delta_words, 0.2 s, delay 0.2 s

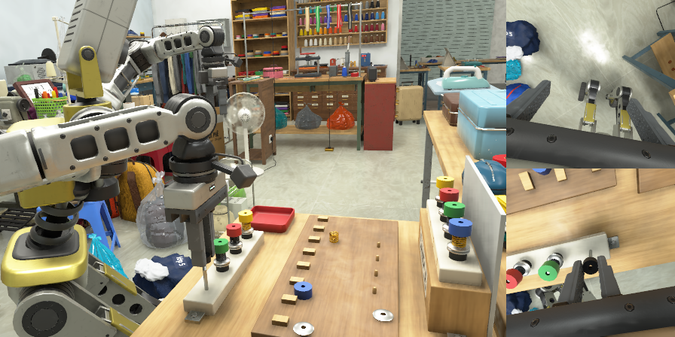R -92 292 571, 0 100 0, -32 0 -95, 21. L -119 165 1263, 0 100 0, 38 0 -92, 110. Base. Camera 377, -2 27 96, 100 6 0

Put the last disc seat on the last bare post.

R down 13 close 21 L right 0 B500500500
